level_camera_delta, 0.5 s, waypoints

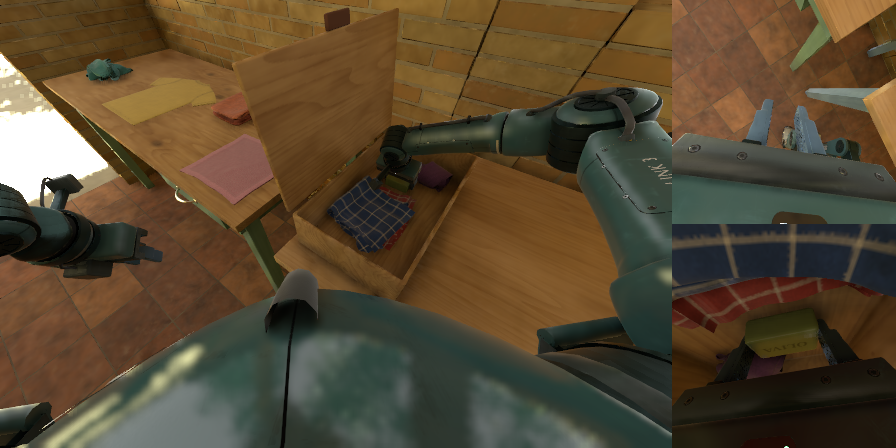R 198 467 537, 30 87 40, -81 1 58, 75. L -354 364 206, -5 94 34, 99 0 14, 28. Base. Head -8 52. Camera 494, 0 79 62, 100 0 0

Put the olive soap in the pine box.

R500500500500500500517 L500500500 B500500500
